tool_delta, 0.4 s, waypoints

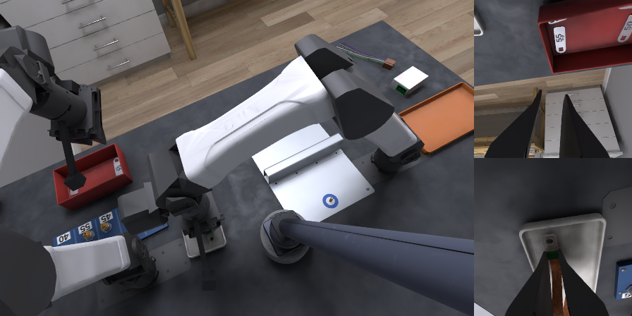R -118 561 141, -9 98 18, -93 -1 -38, 14. L -349 448 308, -13 90 41, -99 -11 -8, 27. Camera 583, -9 87 49, 100 10 0

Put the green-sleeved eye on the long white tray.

R500500501500510500497
